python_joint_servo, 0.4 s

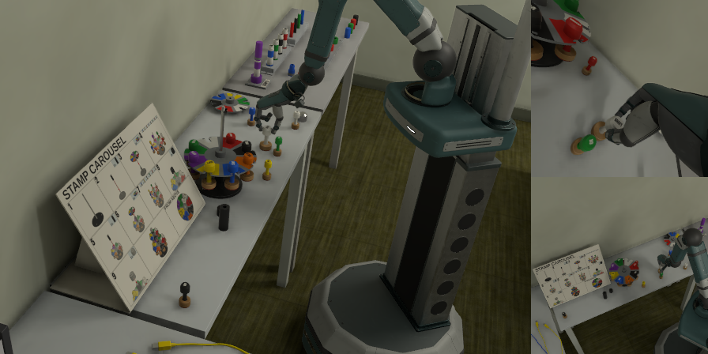R joints 35 39 133 -29 0, 431 -243 70, 0 0 -100, 82 -57 0, 14, tips 15 25 124, 15 64 126, 7 44 74. Torso joints 702. Base. Camera 1073 1408 1071, -31 -77 -55, -95 31 9
arm.servo_j([0.614, 0.684, 2.316, -0.503, -0.003])
arm.gripper.move(0.014)
arm.move_thumb(0.015, 0.025, 0.124)
arm.move_index(0.015, 0.064, 0.126)
arm.move_middle(0.007, 0.044, 0.074)
torso.move(0.702)
base.move(0.000, 0.000, 0.000)

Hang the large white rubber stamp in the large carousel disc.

arm.servo_j([0.576, 0.615, 2.280, -0.398, 0.000])
arm.gripper.move(0.000)
arm.move_thumb(0.016, 0.038, 0.122)
arm.move_index(0.017, 0.053, 0.122)
arm.move_middle(0.007, 0.044, 0.068)
